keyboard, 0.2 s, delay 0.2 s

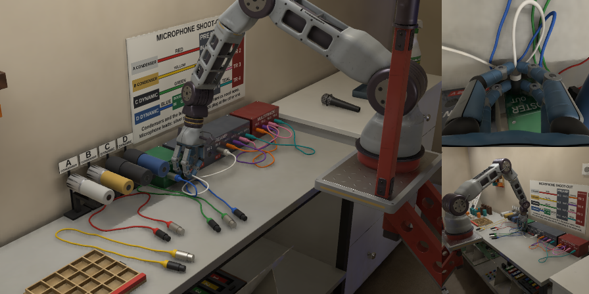R -108 818 1632, -14 97 -18, -60 -23 -77, 1, tips 19 -8 146, 18 9 146, -18 14 146, -18 -14 146. Base. Camera 866, 0 41 91, 100 0 0

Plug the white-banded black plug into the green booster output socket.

> z31 thumb 0 -8 1 index 0 9 1 middle 0 9 1 ring 0 -7 1
